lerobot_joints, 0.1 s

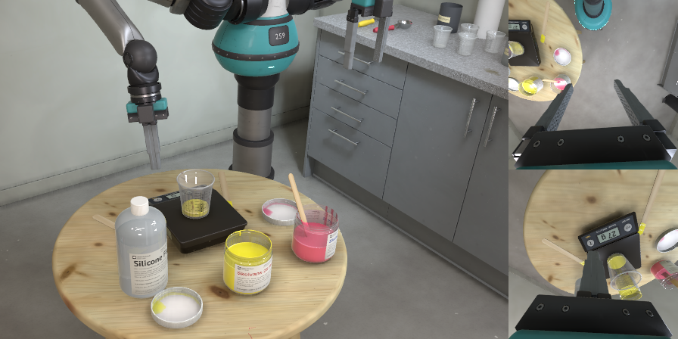R joints 51 124 -82 133 -97 43 -131, 199 -425 119, 25 -2 -97, 55 83 13, 0. L joints 119 10 -95 77 117 -97 68, 400 -36 349, 0 0 -100, 0 100 0, 80. Torso joints 373. Camera 1187 -949 744, -68 55 -50, 60 80 5
{"right_j1.pos": 50.6, "right_j2.pos": 123.8, "right_j3.pos": -82.0, "right_j4.pos": 132.8, "right_j5.pos": -97.0, "right_j6.pos": 42.9, "right_j7.pos": -131.1, "right_grip.pos": 0, "left_j1.pos": 118.6, "left_j2.pos": 9.8, "left_j3.pos": -94.5, "left_j4.pos": 77.4, "left_j5.pos": 117.5, "left_j6.pos": -96.5, "left_j7.pos": 68.2, "left_grip.pos": 100, "t1.pos": 373.3}

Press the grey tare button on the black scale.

{"right_j1.pos": 49.7, "right_j2.pos": 120.5, "right_j3.pos": -87.3, "right_j4.pos": 129.9, "right_j5.pos": -103.8, "right_j6.pos": 37.6, "right_j7.pos": -126.2, "right_grip.pos": 0, "left_j1.pos": 118.6, "left_j2.pos": 9.8, "left_j3.pos": -94.5, "left_j4.pos": 77.5, "left_j5.pos": 117.5, "left_j6.pos": -96.5, "left_j7.pos": 68.2, "left_grip.pos": 100, "t1.pos": 373.3}
